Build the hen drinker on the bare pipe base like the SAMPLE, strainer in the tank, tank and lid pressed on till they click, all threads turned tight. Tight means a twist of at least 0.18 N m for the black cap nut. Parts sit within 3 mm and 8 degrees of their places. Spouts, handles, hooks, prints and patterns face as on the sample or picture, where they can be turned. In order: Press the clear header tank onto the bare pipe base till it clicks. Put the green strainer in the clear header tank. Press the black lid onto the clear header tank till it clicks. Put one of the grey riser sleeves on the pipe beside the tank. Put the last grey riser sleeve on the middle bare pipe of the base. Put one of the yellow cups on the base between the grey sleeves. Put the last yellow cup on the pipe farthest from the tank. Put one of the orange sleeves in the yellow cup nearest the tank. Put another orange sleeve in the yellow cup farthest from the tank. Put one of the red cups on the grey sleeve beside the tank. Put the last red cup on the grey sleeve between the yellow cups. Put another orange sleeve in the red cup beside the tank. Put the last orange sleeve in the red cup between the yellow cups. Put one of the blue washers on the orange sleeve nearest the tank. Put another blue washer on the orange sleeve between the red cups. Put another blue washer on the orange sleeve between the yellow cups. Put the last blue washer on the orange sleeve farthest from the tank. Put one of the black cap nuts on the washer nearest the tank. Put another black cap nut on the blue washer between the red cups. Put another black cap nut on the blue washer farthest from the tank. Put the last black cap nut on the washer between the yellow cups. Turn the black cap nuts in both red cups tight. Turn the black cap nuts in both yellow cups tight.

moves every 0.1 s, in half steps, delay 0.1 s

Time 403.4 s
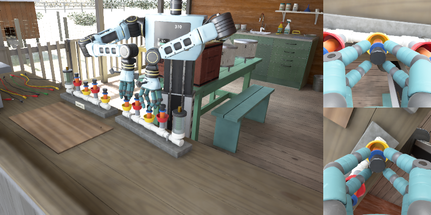C524 R459609536492600499491500600018t519483631i519517631m481517631r481483631e404557585 L489609505496600493412500547018t518517631i519483631m481483631r481517631e561522514

R501500504500336500500 L500500502500334500500
R501498504500334500500 L500500502500334500500e465490511
R499500504500334500500 L500498502500334500500
R500498502500334500500 L500498502500336500500
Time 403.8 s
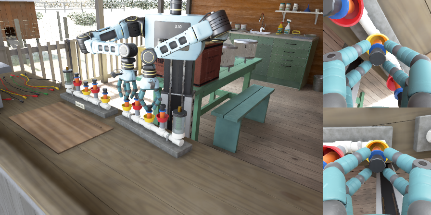C524 R459609536495600493416500555018t519483631i519517631m481517631r481483631e402554587 L488609505503600492408500460018t518517631i519483631m481483631r481517631e556521515

R500500502500336498500 L502498500500336500500
R500498502500336498500 L502498500500336500500
R502498500500336498500 L502498500500336500500e480494508
R502498500500336498500 L502498498500336500500
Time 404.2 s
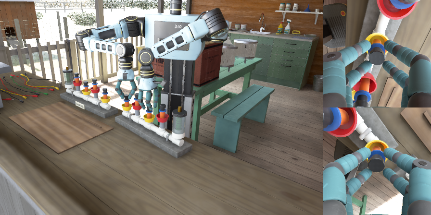C524 R459609536502600492402500480018t519483631i519517631m481517631r481483631e400552590 L488609505507600497463500407018t518517631i519483631m481483631r481517631e553520516

R500498500498336498500 L502498498500336500500
R502498500498334498500 L502498500500334500500
R502498500500334498500e503486486 L504500501500334500500
R502498500500334500500 L504498499500334500500
